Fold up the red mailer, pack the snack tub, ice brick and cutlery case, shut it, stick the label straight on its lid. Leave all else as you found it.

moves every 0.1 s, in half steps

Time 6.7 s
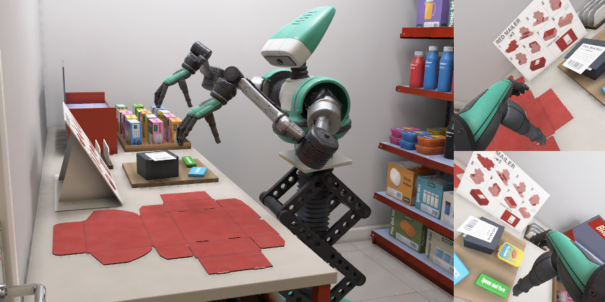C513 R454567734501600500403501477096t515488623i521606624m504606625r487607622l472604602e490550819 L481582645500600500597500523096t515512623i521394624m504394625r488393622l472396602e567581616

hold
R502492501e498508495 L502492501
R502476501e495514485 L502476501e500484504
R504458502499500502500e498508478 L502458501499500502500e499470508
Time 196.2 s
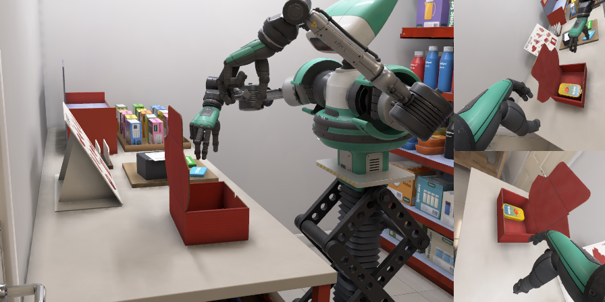C513 R489591643499600500459499409096t515491624i524603625m506604625r491540566l479539560e525560740 L510536526493600505586509450050t515486624i524421625m506420625r490460566l478461560e599540514

R493500607501562498500
R493498607501562498500
R493500607501562498500
R490500608500562500500
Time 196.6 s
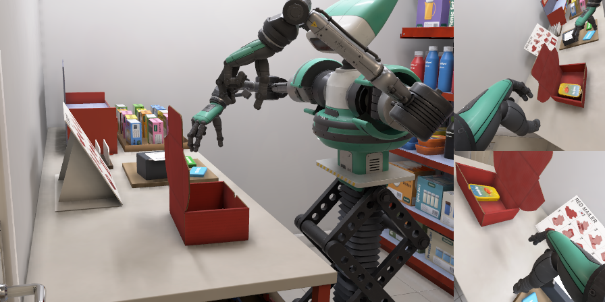C513 R487591666500600499423500436096t515491624i524603625m506604625r491540566l479539560e542552756 L510536526493600505586509450050t515486624i524421625m506420625r490460566l478461560e599540514

R490502608502562501500
R491514607501560498500
R493526607501560498500
R492542605501560498500
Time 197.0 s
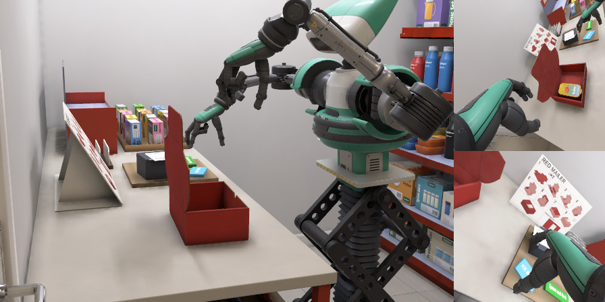C513 R485594688500600500403500475096t515491624i524603625m506604625r491540566l479539560e558542764 L510536526493600505586509450050t515486624i524421625m506420625r490460566l478461560e599540514

R491550600500558500500
R491550589500552500500
R494540573502542501500e520494504
R498524542502526501500
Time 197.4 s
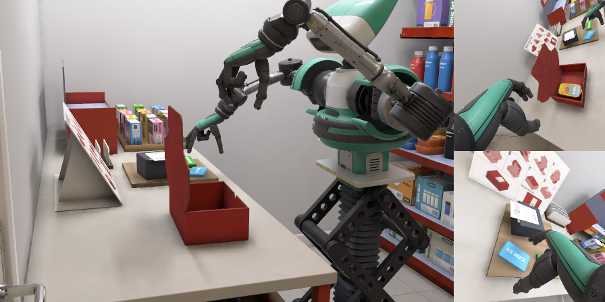C513 R484604705500600500400500509096t515491624i524603625m506604625r491540566l479539560e565537765 L510536526493600505586509450050t515486624i524421625m506420625r490460566l478461560e599540514

hold
R501500503
hold
R498502499t500506501i500496501m500498500
R492518494t500508501i500490501m500492500
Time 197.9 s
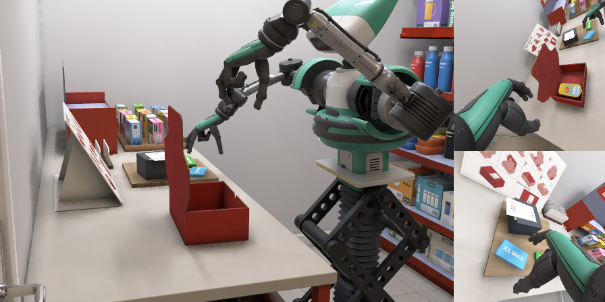C513 R484604706500600500401500511096t515492624i524602625m506603625r491540566l479539560e566538766 L510536526493600505586509450050t515486624i524421625m506420625r490460566l478461560e599540514

R484538491i500495500m500489500
R479550489t500505500i500497499m500495500
R479552489501500498500t499504500i500497500m500496500
R483548493i500499500
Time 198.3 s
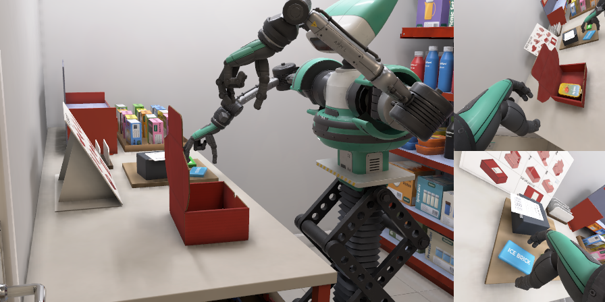C513 R480614704500600500401500511079t515500625i524595625m506594625r491540566l479539560e559543764 L510536526493600505586509450050t515486624i524421625m506420625r490460566l478461560e599540514

R491542496t500509501i500496501m500494500r499501498l500501498
R496534498t500501500i499500500m500499500r499500500l500501500
R498526499t501507500i500496500m500497500r500500499l500500499
R500514500t500496499i500500499m500502499r500500501l500500501
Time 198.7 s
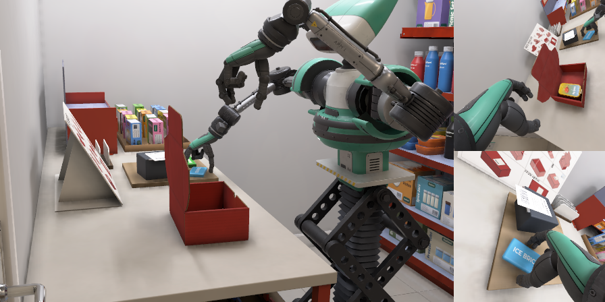C513 R479621704501600500401501511071t515506625i523592626m506590625r490540565l478539559e556546763 L510536526493600505586509450050t515486624i524421625m506420625r490460566l478461560e599540514

Rm500502500r500500501
Rt500494500
Rt500496500
Rt500504500i500496500m500497500
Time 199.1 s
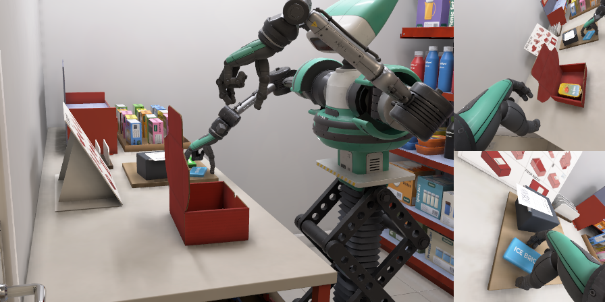C513 R479622704500600500401500511076t515501624i524592625m506591625r490540566l478539560e556546763 L511536526493600505586509450050t515486624i524421625m506420625r490460566l478461560e599540514

Rt500504500i500494500m500495500
Rt500505500i500494500
Rt500505500i500494500m500495500
Ri500494500m500495500
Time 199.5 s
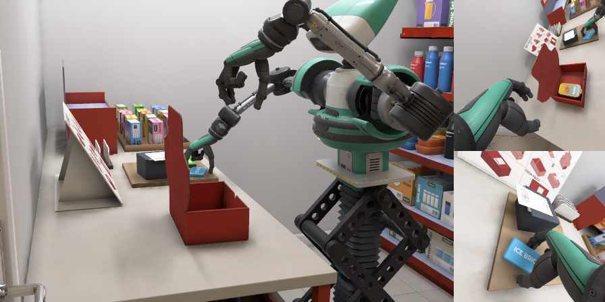C513 R479622704500600501401500511065t515506624i524584625m506588625r490540566l478539560e556546763 L510536526493600505586509450050t515486624i524421625m506420625r490460566l478461560e599540514

Rt500505500i500494500m500495500
Rt500505500i500500501m500495500
Rt500505500i500502500m500495500
Rt500505500m500495500
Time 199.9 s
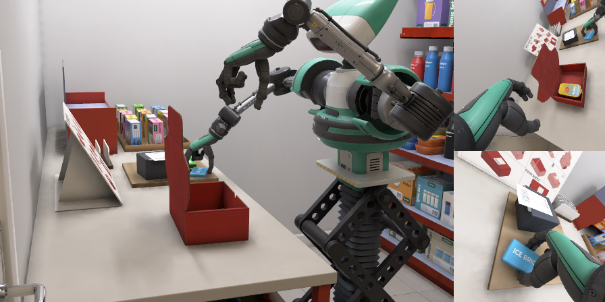C513 R479622704500600500401500511057t515510624i524582625m506582625r490540566l478539560e556546763 L511536526493600505586509450050t515486624i524421625m506420625r490460566l478461560e599540514

Rt500505500m500495500
Rm500495500
Rt500505500m500495500
Rt500503500i500498500m500499500
Rt501511499i500494500m500495499r500500498l501500498
Rt501518498i499491500m500492498r500500497
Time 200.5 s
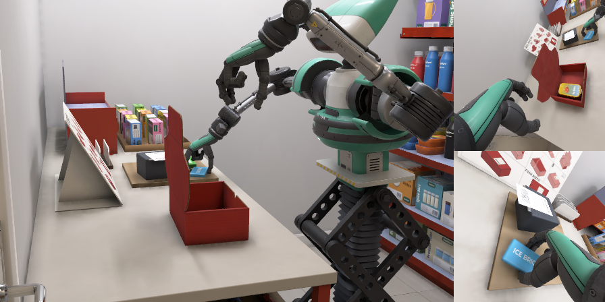C513 R479622704500600500401500511054t515512624i524581625m506581625r490540565l479539559e556546763 L511536526493600505586509450050t515486624i524421625m506420625r490460566l478461560e599540514

Rt501519497i499492499m500491498r500500497l501500497
Rt501520497i499491499m500489498r500500497
Rr500500497l501500498
Rr500500497l500500498
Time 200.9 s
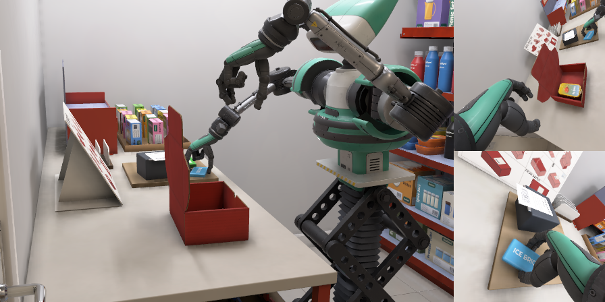C513 R479622704501600500401501511051t515514624i523580625m506580625r490540561l479540556e556546763 L511536526493600505586509450050t515486624i524421625m506420625r490460566l478461560e599540514

Rr500500497l500500498
hold
Rr500501497l500501498
R500498500
R504478502
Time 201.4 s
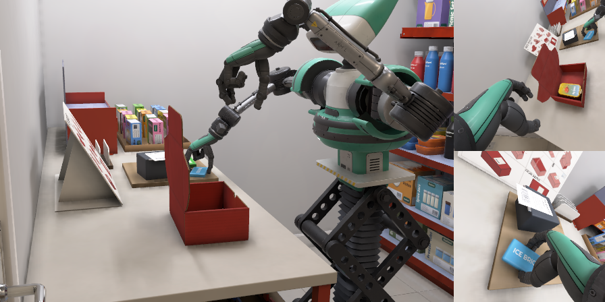C513 R479622704501600500401501511051t515514624i523580625m506580625r490540558l478540553e556546763 L511536526493600505586509450050t515486624i524421625m506420625r490460566l478461560e599540514

R507452505r500501499l500501498
R516428509
R524424510
R520448508r499502499
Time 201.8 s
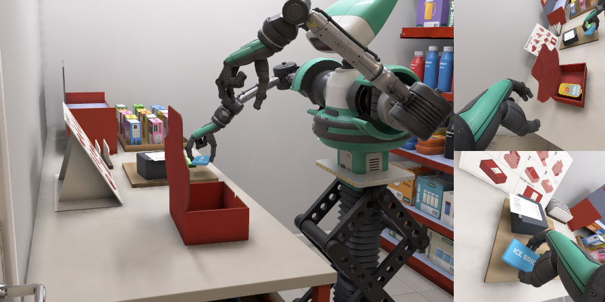C513 R482609705500600500401500511051t515514624i523580625m506579625r490541557l478541551e562540765 L510536526493600505586509450050t515486624i524421625m506420625r490460566l478461560e599540514

hold
hold
hold
hold
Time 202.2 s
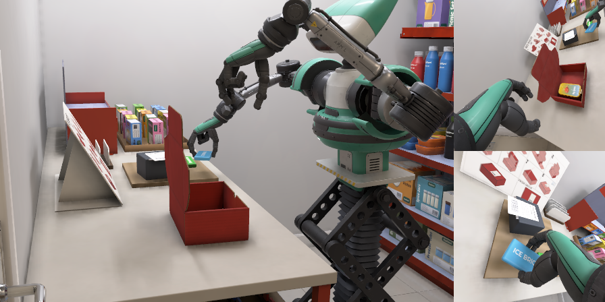C513 R483607706500600500401500511051t515514624i523580625m506579625r490543556l478542551e564539765 L510536526493600505586509450050t515486624i524421625m506420625r490460566l478461560e599540514

hold
R516460504500498500500
R527426502500494500500
R528426468500474500500
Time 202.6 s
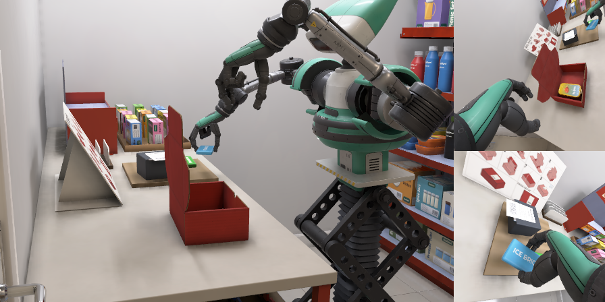C513 R485600706500600500400500509051t515514624i523580625m506579625r490543556l478542551e568535766 L510536526493600505586508450050t515486624i524421625m506420625r490460566l478461560e599540514

R522452425500452500500
R513476395500438500500
R505492388500434500500
R502500384500432500500
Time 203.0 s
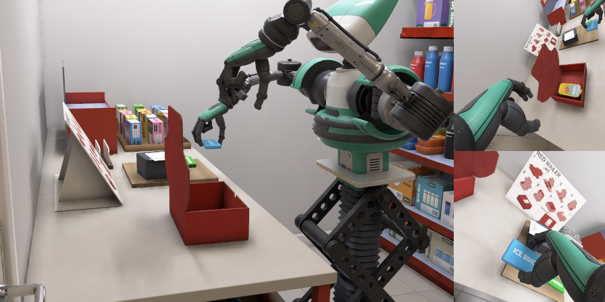C513 R489593690500600501403500476051t515514624i523580625m506579625r490543556l478542551e561540765 L511536526493600505586509450050t515486624i524421625m506420625r490460566l478461560e599540514

R502500384500432500500
R505498383500434500500
R504498385498434499500e411552448
R504498385498432499500
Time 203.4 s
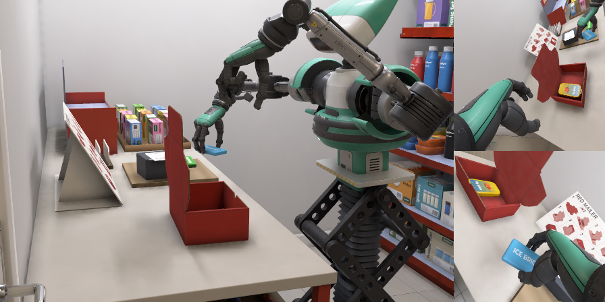C513 R489593663501600501430501429051t515514624i523580625m506579625r490543556l478542551e543552756 L510536526493600505586508450050t515486624i524421625m506420625r490460566l478461560e599540514

R502498384499432502500
R505502383500434500500
R505500383500434500500
R505498383497432501500
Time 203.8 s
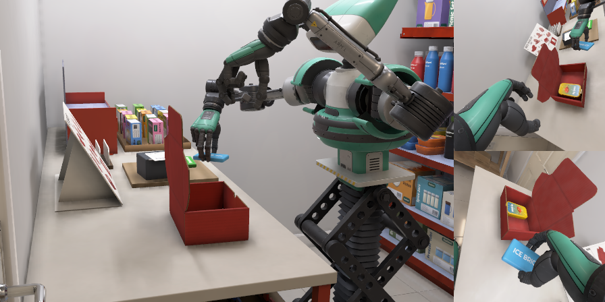C513 R490593642501600501466501406051t515514624i523580625m506579625r490543556l478542551e524561738 L510536526493600505586508450050t515486624i524421625m506420625r490460566l478461560e599539514

R505498383497432501500e434518387
R504498385499432502500e441506376
R503498382499438502500
R505506377497460501500
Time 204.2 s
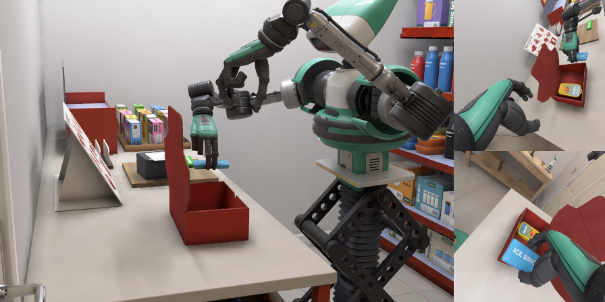C513 R490593614500600501519501402051t515514624i523580625m506579625r490543556l478542551e512564713 L510536526493600505586508450050t515486624i524421625m506420625r490460566l478461560e599540514

R506514370
R506518369
R504524374
R501546399499502502500t500520497i500492499
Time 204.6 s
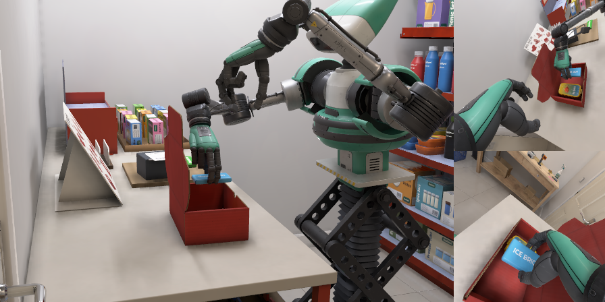C513 R491596590500600501526500404051t515514624i523580625m506579625r490543556l478542551e510564687 L510536526493600505586508450050t515486624i524421625m506420625r490460566l478461560e599540514

R498568430e514514434
R495574465e513520469
R494566489
R495550502
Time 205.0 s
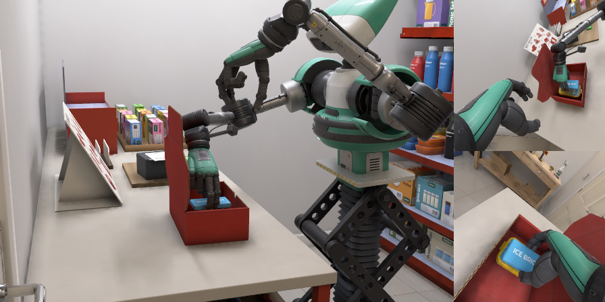C513 R491610578500600501526501403051t515514624i524579625m506580625r490543556l478542551e512567677 L510536526493600505586509450050t515486624i524421625m506420625r490460566l478461560e599540514

R498534504
R499520502
R500514500
R500508500
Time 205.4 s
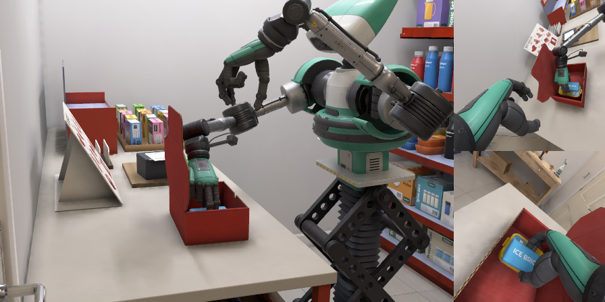C513 R491617578499600500526500403051t514514624i524579625m506580625r490543556l478542551e513570678 L510536526493600505586509450050t515486624i524421625m506420625r490460566l478461560e599540514

hold
hold
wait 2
R499496502t501515498i500494499m499492498
Rt500505500i500498500m500497500
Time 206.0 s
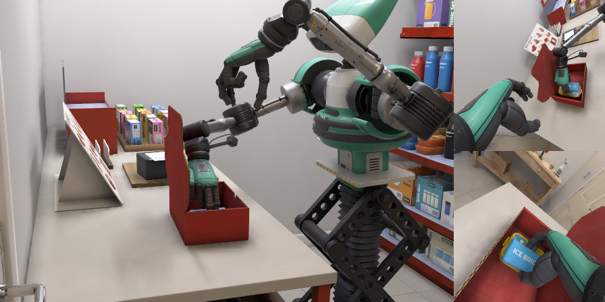C513 R491617578499600500525500403051t515514624i524579625m506580625r490543556l478542551e513570678 L510536526493600505586509450050t515486624i524421625m506420625r490460566l478461560e599540514

R500496500t500499500i500501500m500501500
R502494501t500499500i500501500m500501500
R502474501t500499500i500502500m500502500
R502450501t500498500i500502500m500502500
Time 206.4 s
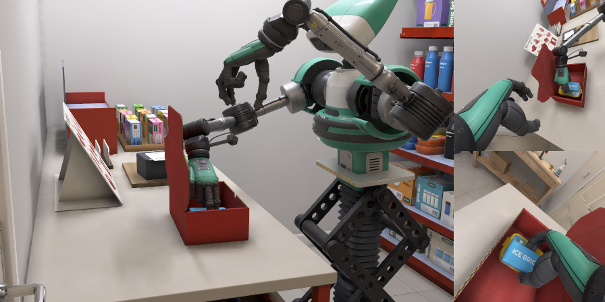C513 R491615578499600500525500403055t514511624i524581625m506582625r490543556l478542551e513570678 L510536526493600505586509450050t515486624i524421625m506420625r490460566l478461560e599540514

R504422502t500496500i500505500m500504500r500499501l500499501
R504410510i500504500r500499502
R503420540r500498506l501498505e481468540
R500442574r500499504l501499504
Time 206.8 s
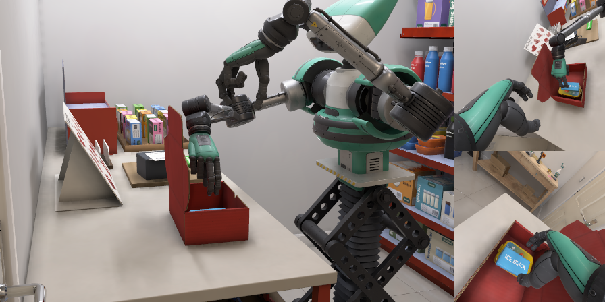C513 R491598581499600500525500403063t514508624i524586625m506585625r490541559l478540553e510563681 L511536526493600505586509450050t515486624i524421625m506420625r490460566l478461560e599540514

R498470601l501498503
R497486613r500500502l501499503
R498496616
R496496615501502498500r500500502
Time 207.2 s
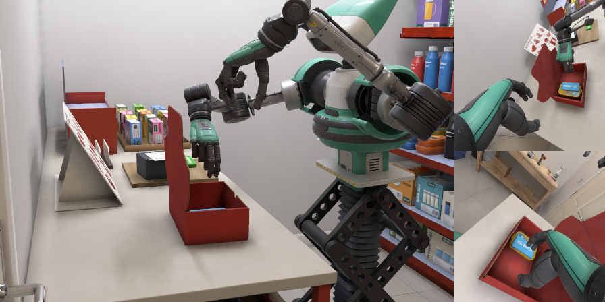C513 R491594603499600500525500403063t514507624i524586625m506585625r490541563l479538557e510564702 L510536527493600505586509450050t515486624i524421625m506420625r490460566l478461560e599540514

R490494619501518498500r500500502l500500501e525496614
R481492626501536498500r500500502l500500501e535488625
R478490632501544498500r500500502e548484626
R478490634501546498500l500501501e559482619
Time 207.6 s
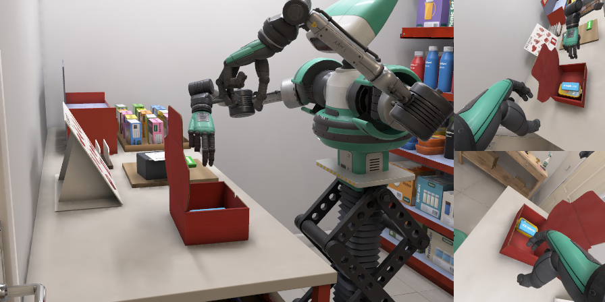C513 R488592628499600499505500400063t514507624i524586625m506585625r490541565l479538559e517563727 L510536526493600505586509450050t515486624i524421625m506420625r490460566l478461560e599540514

R477490631503546499500e566472609
R477496631503546499500
R477498629501546498500
R479498630500546500500
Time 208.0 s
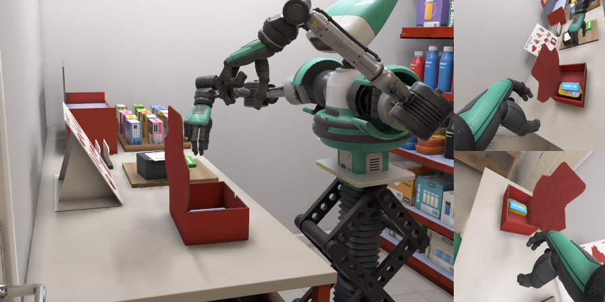C513 R483591652500600500475500403063t514507624i524586625m506585625r490541566l478539559e533557749 L510536526493600505586509450050t515486624i524421625m506420625r490460566l478461560e599540514

R479498630500546500500
R477500631502548501500
R477502631503548499500
R477500629501546498500
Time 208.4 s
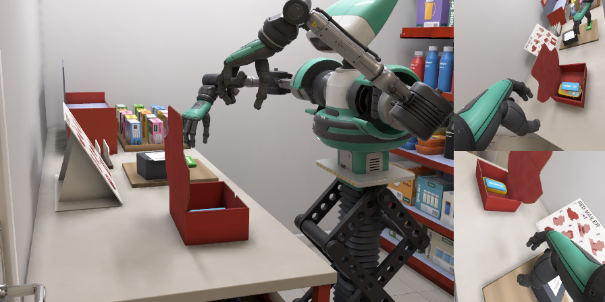C513 R479591680499600500444500417063t514507624i524586625m506585625r490541566l478539559e552546762 L510536526493600505586509450050t515486624i524421625m506420625r490460566l478461560e599540514

R477500629500546500500
R477506631500546500500
R477518629500546500500e555468509
R477534625501544498500
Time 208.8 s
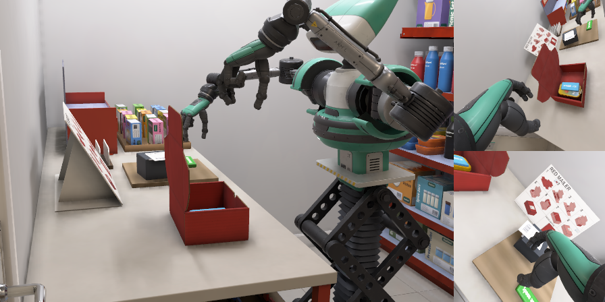C513 R474592710500600500417500444063t514507624i524586625m506585625r490541566l478539559e566536765 L511536526493600505586509450050t515486624i524421625m506420625r490460566l478461560e599540514

R478544621502542501500
R481548615502542501500
R482542601502538501500
R486534583500530500500
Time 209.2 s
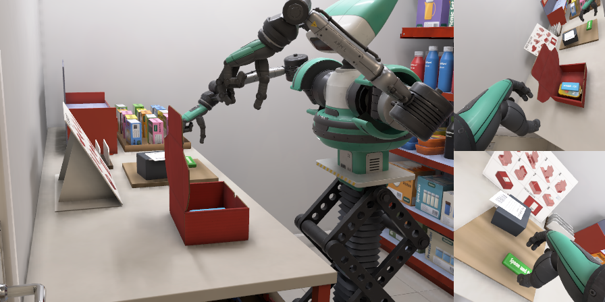C513 R470602734500600500404500471063t514507624i524586625m506585625r490541566l478539559e571533766 L510536526493600505586509450050t515486624i524421625m506420625r490460566l478461560e599540514

R491520548500516500500
R497508518502506501500
hold
hold
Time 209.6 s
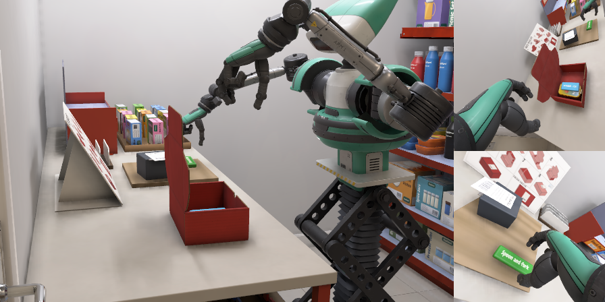C513 R469604741500600500402500478063t514507624i524586625m506585625r490541566l478539559e571533766 L510536526493600505586509450050t515486624i524421625m506420625r490460566l478461560e599540514

hold
hold
R499528497i499499500m500499500
R497556497t501506500i499496500m500497499
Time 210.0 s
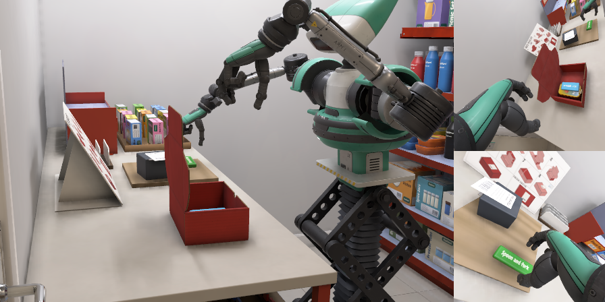C513 R469606740500600501402500478063t514507624i524586625m506585625r490541566l478539559e571533766 L511536526493600505586509450050t515486624i524421625m506420625r490460566l478461560e599540514

R495568496498500499500t501502500i500497500m500498500
R497562497t501504500i500497500m500498500
R499552497t500500499i501500500
R500538500t499500500
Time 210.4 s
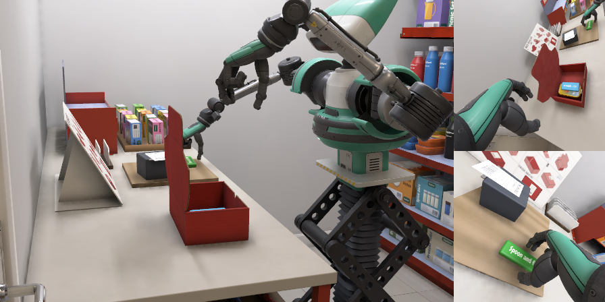C513 R468619740500600500402500478056t515512624i524582625m506583625r490541566l478539559e566536765 L510536526493600505586509450050t515486624i524421625m506420625r490460566l478461560e599540514

R501520498t500499500i500501500
hold
Rm500501500
R500502500
Rt500503500i500497500m500497500
Rt500505500i500495500m500495500
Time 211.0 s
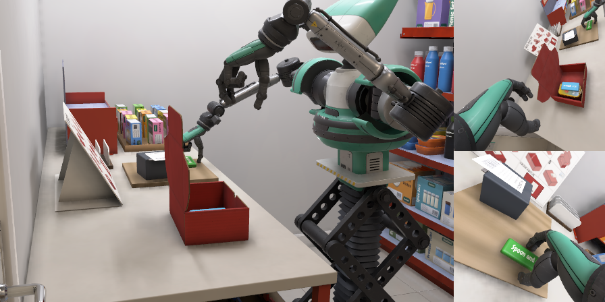C513 R468622739500600500402500478057t515511624i524582625m506582625r490541566l478539559e565537765 L511536526493600505586509450050t515486624i524421625m506420625r490460566l478461560e599540514

Ri500495500
Ri500495500m500495500
Rt500505500i500495500m500495500
Ri500495500m500495500
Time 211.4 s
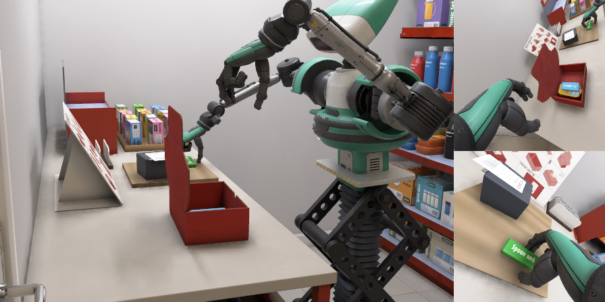C513 R468622739500600500402500478049t515512624i524576625m506576625r490541566l478539559e565537765 L511536526493600505586509450050t515486624i524421625m506420625r490460566l478461560e599540514

Rt501500500i500495500m500495500
Ri500495500m500495500
Ri500495500m500495500
Ri500495500m500495500
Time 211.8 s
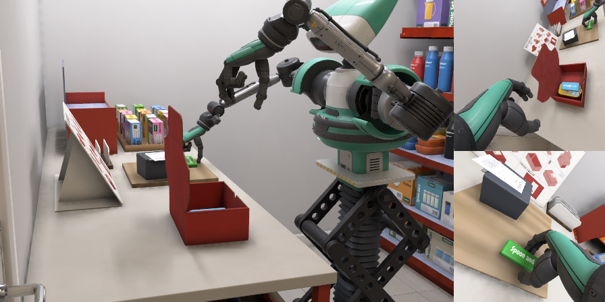C513 R468622739500600500402500478045t515511624i524572625m506570625r490541566l478539559e565537765 L510536526493600505586509450050t515486624i524421625m506420625r490460566l478461560e599540514

Rt500501500i500495500m500495500
Ri500494500m500495500
Ri500493500m500495500
Ri500492499m500495500
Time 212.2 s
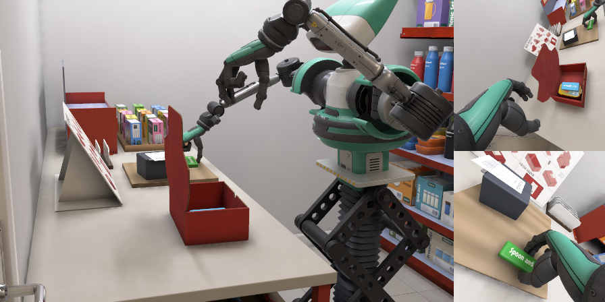C513 R468621739500600500402500478040t515512624i524569626m506564625r490541566l478539559e565537765 L510536526493600505586509450050t515486624i524421625m506420625r490460566l478461560e599540514

Ri499491499m500495500
Ri499492499m500500499
Ri500496500m500501500
Rt501511500i499497499m500496499
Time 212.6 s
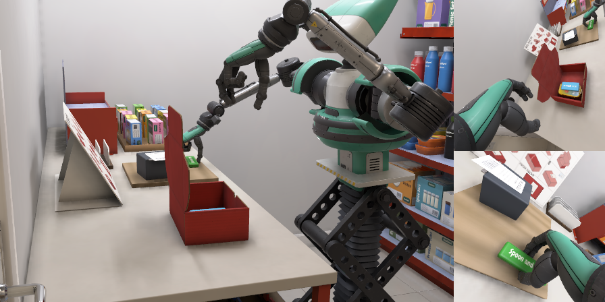C513 R468621739500600500402500478037t515511624i524562626m506563625r490541566l478539559e565537765 L510536526493600505586509450050t515486624i524421625m506420625r490460566l478461560e599540514

Rt501518498i499494497m500492497r500500497l501500497
Rt501523496i498490496m500490496
Rr500500497
Rt501520497r500500497l501501498
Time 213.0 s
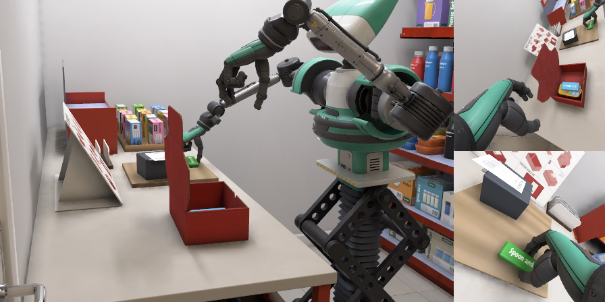C513 R468622739500600500402500478033t515514624i524562625m507562625r490541562l479539556e565537765 L511536526493600505586509450050t515486624i524421625m506420625r490460566l478461560e599540514

Rl501501498
Rr500500497l500500498
Rl500500498
Rr500501497l500500498
R500498500
R502478501r500501498l500501498
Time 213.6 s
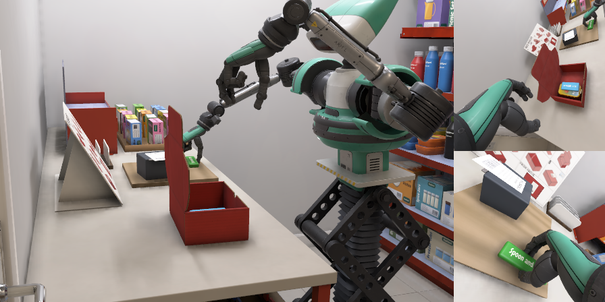C513 R468622739500600500402500478033t515514624i524562625m507562625r490541558l479540553e565537765 L511536526493600505586509450050t515486624i524421625m506420625r490460566l478461560e599540514

R500454500
R500430500
R500422500r500501499l500501499
R502446501
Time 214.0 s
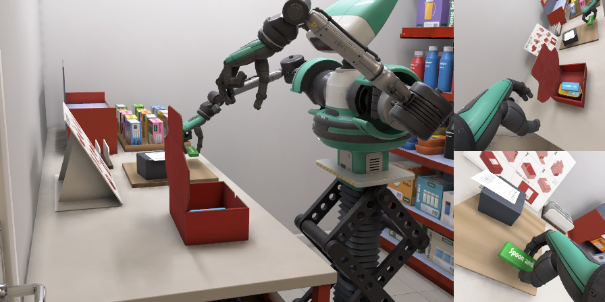C513 R468609739500600500402500478033t515514624i524562625m507562625r490542557l478541551e569534766 L510536526493600505586509450050t515486624i524421625m506420625r490460566l478461560e599540514

hold
hold
hold
hold
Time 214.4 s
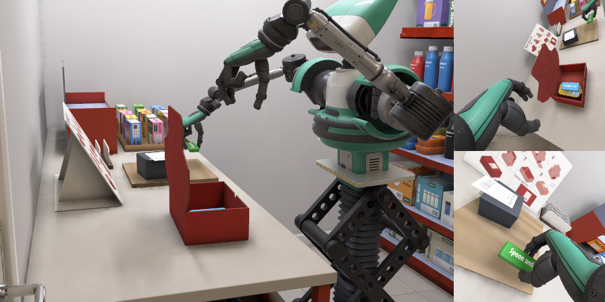C513 R468607739500600500402500478033t515514624i524562625m507562625r490543556l478542551e570533766 L510536526493600505586509450050t515486624i524421625m506420625r490460566l478461560e599540514

R502458496500498500500
R503422486500494500500
R509424445500478500500
R518456404500460500500
